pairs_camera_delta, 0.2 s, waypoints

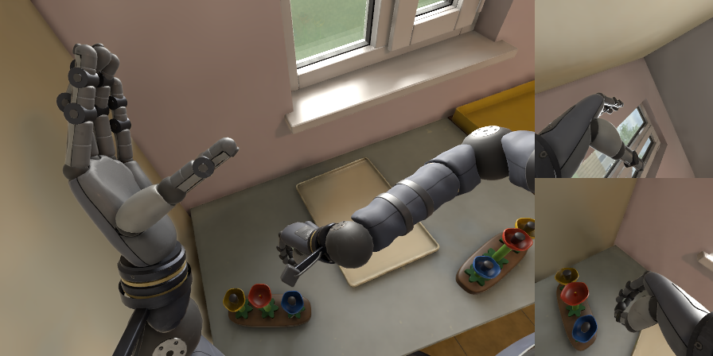R 54 186 664, -2 70 71, -56 -60 58, 11, tips 15 31 124, 24 57 125, 6 58 125, -10 42 56, -22 42 51. L -83 -53 225, 56 -78 -28, 83 55 10, 96, tips 15 12 123, 21 -106 124, 4 -106 125, -13 -107 122, -28 -104 102. Camera 811, -17 -60 -78

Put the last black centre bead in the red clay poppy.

R: position x=-40 y=+20 z=-22 rotation rx=-0.9 ry=-2.0 rz=-2.1 grip=-11 thumb thumb_x=+1 thumb_y=+11 thumb_z=-3 index index_x=-1 index_y=-6 index_z=-2 middle middle_x=+0 middle_y=-6 middle_z=-3 ring ring_x=+0 ring_y=+0 ring_z=+0 little little_x=+0 little_y=+0 little_z=+0 | L: position x=+0 y=+0 z=+0 rotation rx=+0.0 ry=-0.1 rz=-0.1
